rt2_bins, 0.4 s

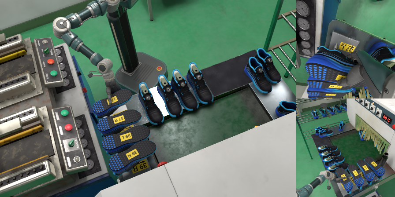R 374 -639 165, 63 -73 -27, -3 32 -95, 71, tips 16 4 126, 21 94 126, 5 86 127, -13 82 122, -27 86 110. Base. Camera 1199 -1179 1711, -37 37 -85, 82 56 -11

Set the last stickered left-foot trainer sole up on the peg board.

0 132 126 123 128 128 128 105 128 128 128 128 128 128 128 128 128 128 127 128 128 128 128 128 128 128
